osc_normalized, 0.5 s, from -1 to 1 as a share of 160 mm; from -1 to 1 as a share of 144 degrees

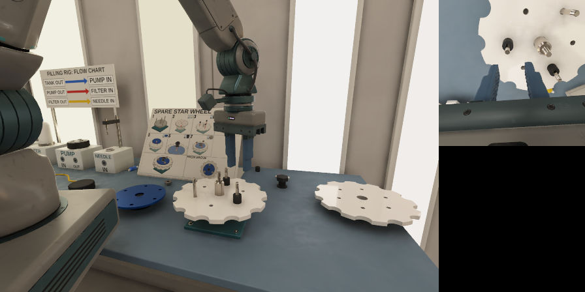R 200 -397 1021, 2 -1 -100, 73 69 1, 34. Base. Camera -269 -328 1172, 97 -5 -23, -6 -100 -2

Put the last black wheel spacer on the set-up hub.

[0.659, -0.309, -0.131, -0.012, -0.039, 0.120, 0.33, 0.000, 0.000, 0.000]
